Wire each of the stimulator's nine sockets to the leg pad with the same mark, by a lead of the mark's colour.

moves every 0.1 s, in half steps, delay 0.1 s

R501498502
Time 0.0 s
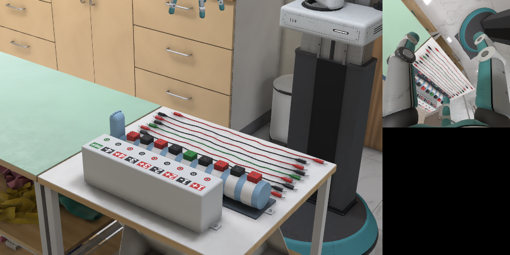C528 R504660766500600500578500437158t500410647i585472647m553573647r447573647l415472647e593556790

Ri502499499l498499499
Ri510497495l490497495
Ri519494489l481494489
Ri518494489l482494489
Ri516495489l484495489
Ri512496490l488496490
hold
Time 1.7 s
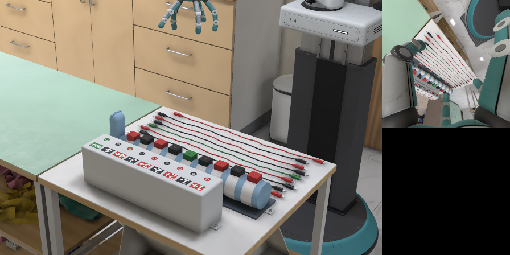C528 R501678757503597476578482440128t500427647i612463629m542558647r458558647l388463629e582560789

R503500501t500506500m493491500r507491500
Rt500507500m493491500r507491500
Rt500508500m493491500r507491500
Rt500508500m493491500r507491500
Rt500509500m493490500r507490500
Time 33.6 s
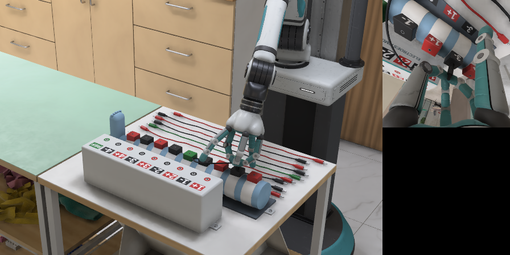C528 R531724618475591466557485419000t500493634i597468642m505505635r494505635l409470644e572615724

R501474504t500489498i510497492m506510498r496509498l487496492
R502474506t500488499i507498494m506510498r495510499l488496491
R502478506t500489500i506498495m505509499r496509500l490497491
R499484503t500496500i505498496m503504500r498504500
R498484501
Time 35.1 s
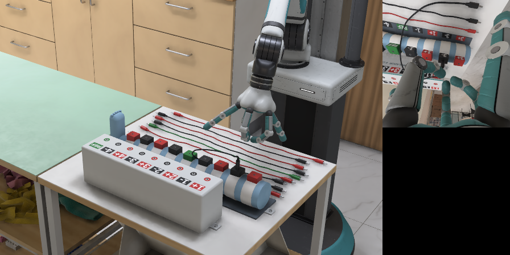C528 R543712629484597479502479402015t500485631i611464630m509513632r491512631l387463629e576608732

R560558556513584469500
R553570554515578476500
R545570545514566481500
R530556530509546489500
R517536518506526494500
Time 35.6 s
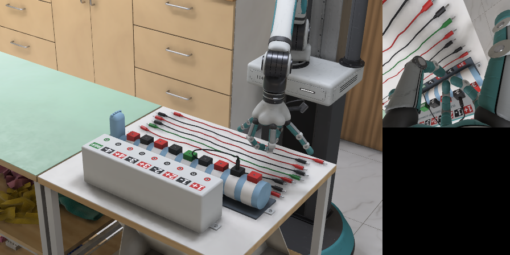C528 R557729643499600497435497424017t500483632i612463629m510514633r490513633l387463629e577611728

R507518510503510498500
R501508504
R499504503
hold
hold
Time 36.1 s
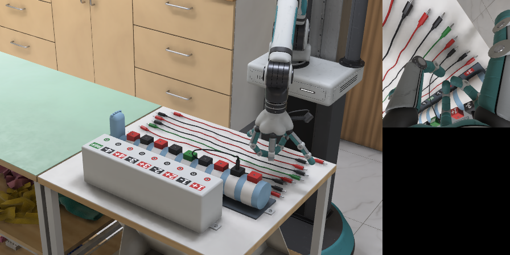C528 R559733644500600500429500429017t500483632i612463629m510514633r490513633l387463629e577612726

hold
hold
R498516504
R496534508500498500500
R494550509500496500500
R492558510499496498500
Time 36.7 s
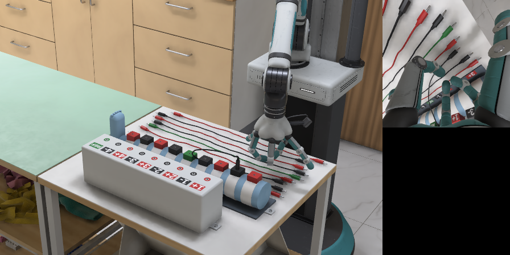C528 R558740645500600500430500428017t500483632i612463629m510514633r490513633l387463629e576614723

R495554511
R497542507500498500500
R499532503
R499528503
R499520503
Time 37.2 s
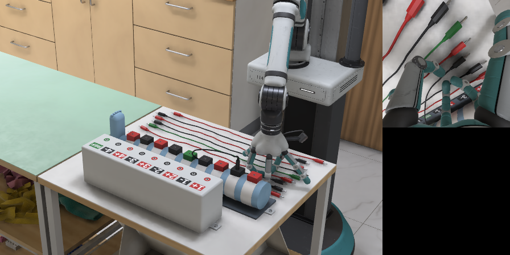C528 R557752646500600500431500427017t500483632i612463629m510514633r490513633l387463629e574619718

R499512503
R501506502
R501502502
hold
Rt500501500m499498500r501499500
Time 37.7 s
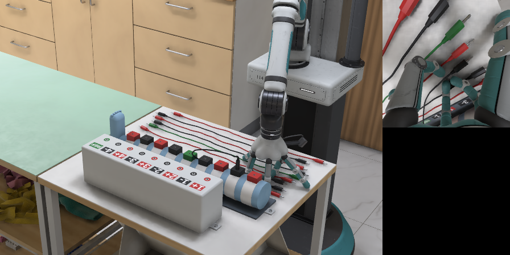C528 R557754646500600500431500427017t500483632i612463629m509514633r490513633l387463629e574620717

Rt500505500m497495500r503496500
hold
Rt500505500m497496500r503496500
Rt500505500m497496500r503496500
Rm497496500r503496500
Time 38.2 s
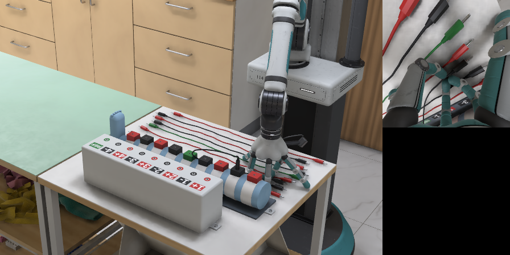C528 R558754646500600500431500427006t500489632i612463629m507509633r493509633l387463629e574620717

Rt500505500m497495500r504496500
Rt500505500m496495501r505495501
Rt500505500m495495501r506495501
Rt500500499m495494499r505496499
Rt500503497m497497497r504498497
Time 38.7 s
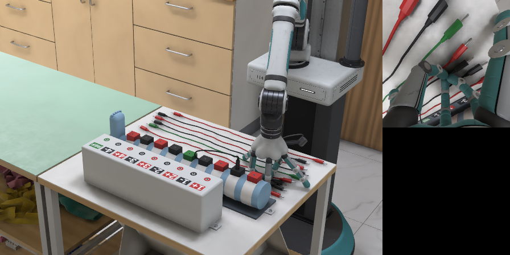C528 R557753646500600499431500427000t500491635i612463629m505505636r494505636l387463629e574619717

Rt500506495i498501502m495495496r506496496l502501502
Rt500509494i496501504m494495495r507495495l505502505
Rt500509494i494502505m494494495r507494495l508503507
Ri494502505l508503507
R499498506i494502505l507502506
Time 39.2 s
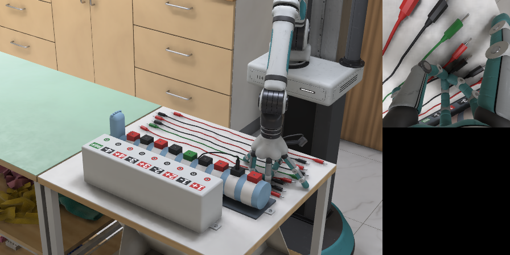C528 R557754646500600500431500427000t500492634i607465634m505505636r494504635l392465634e574619717

R499488506i494502505
R496474505i494502504l507502505
R493464507i494502504
R488456511i494502504l504501502
R485454513i493502504l504501503
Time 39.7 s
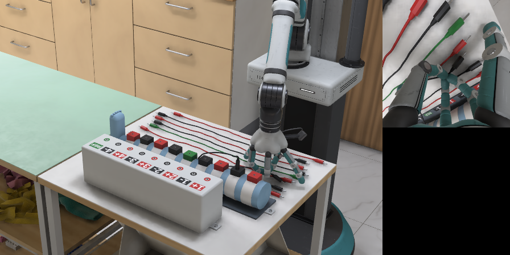C528 R556747647500600500431500427000t500492635i599468640m505505636r494504636l400468640e574616721

R488470511i493502504l505502503
Ri493502504l505502503
Ri494502503l501500500
R501498502l502500501
Rl503501501
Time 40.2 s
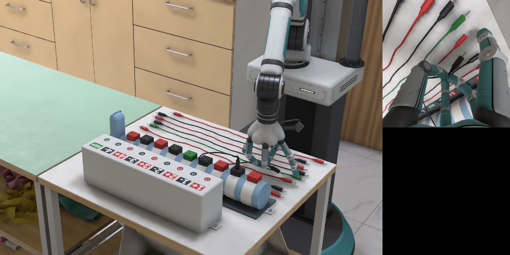C528 R555743648500600500431500427000t500492635i590471645m505505636r494504636l405469642e574614724

hold
hold
R497486502t500507494r506495495l503501501
R493468504498498501500m495495495
R481440511497492502500t500506495i501500499r506496496l501500500
